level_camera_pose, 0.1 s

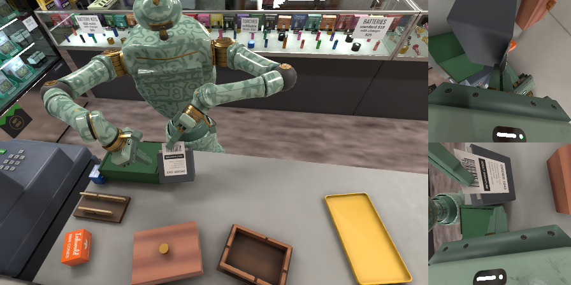R -259 600 417, 41 91 7, 11 3 -99, 0. L -189 590 472, -65 50 -57, 5 -72 -69, 3. Base. Camera 1601, -5 78 63, 100 6 0
R435650354541591507511503401000 L453647368435550443505428431003 B500500500

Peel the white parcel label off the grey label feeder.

R435650355541591507511503401000 L453648369436550442505427432000
